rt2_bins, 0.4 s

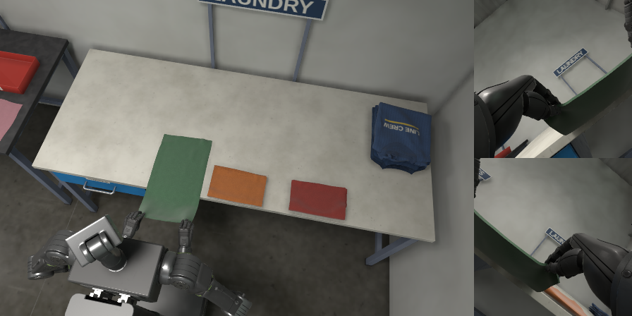R 325 -104 874, 86 15 -49, 48 8 87, 0, tips 12 36 105, 18 43 106, 2 42 106, -11 38 102, -23 40 91. L 323 92 874, 86 -15 -49, -48 8 -87, 0, tips 13 -34 105, 19 -42 106, 2 -41 106, -11 -39 102, -23 -40 92. Base. Camera -109 -393 2467, 45 6 -89, 18 -98 2

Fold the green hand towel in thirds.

0 148 128 145 126 149 129 255 128 128 128 128 128 128 128 128 128 128 128 128 128 128 128 148 128 146 132 149 129 255 128 128 128 128 128 128 128 128 128 128 128 128 128 128 128 128 128 128
